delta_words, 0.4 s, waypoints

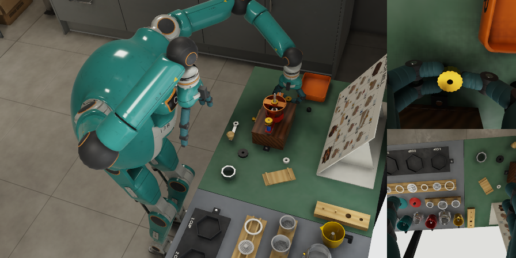R -105 881 795, 1 100 0, 40 0 92, 126, tips 0 -75 146, 12 74 147, -12 74 147. L 222 1343 1274, -3 100 0, 92 3 -39, 17, tips 0 18 129, 12 -16 130, -12 -17 130. Base. Camera 1352, -9 75 65, 99 12 0

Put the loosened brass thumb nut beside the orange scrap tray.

R right 0 L down 12 near 1 tipaway 0 close 15t500493496i500506497m500506497 B500500500
